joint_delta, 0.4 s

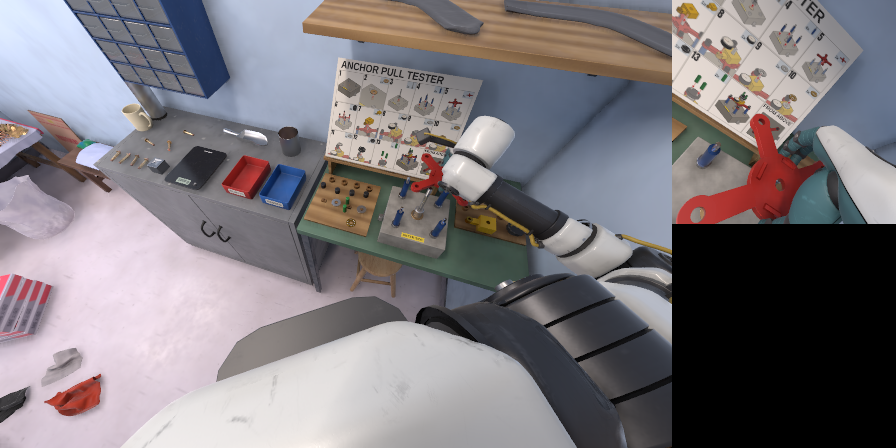R joints -11 64 129 26 -88 72, 387 -438 1061, -2 -3 -100, 77 -64 1, 67, tips 16 5 124, 24 88 125, 6 87 125, -10 43 56, -22 42 51. Torso joints 450. Base. Camera 56 -27 1537, 50 -15 -85, -30 -95 0

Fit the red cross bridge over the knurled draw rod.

R483451521471516472485t501529497i499485499m500485498r500500500l501499500 B500500500
